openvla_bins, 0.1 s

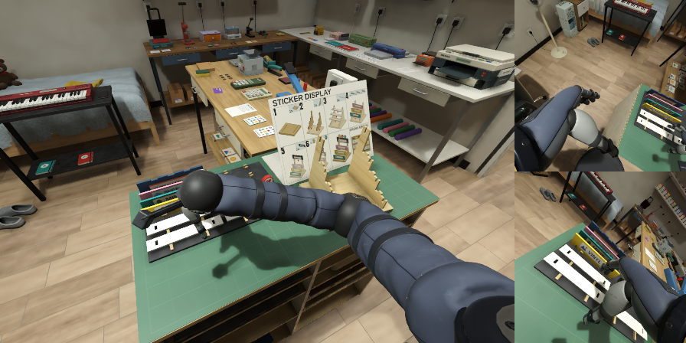R -157 118 577, 2 72 70, -53 -59 62, 92, tips 15 -7 124, 24 100 126, 6 100 125, -10 40 66, -22 40 59. L -423 87 222, 47 30 83, 88 -7 -47, 96, tips 15 12 123, 21 -106 124, 4 -106 125, -13 -107 122, -28 -104 102. Base. Head -20 41. Camera 573, 0 -75 -66

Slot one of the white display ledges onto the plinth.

122 133 130 126 132 133 243 128 128 128 128 128 128 128 128 128 128 128 128 128 128 128 128 128 128 128 128 128 255 128 128 128 128 128 128 128 128 128 128 128 128 128 128 128 128 128 128 128 128
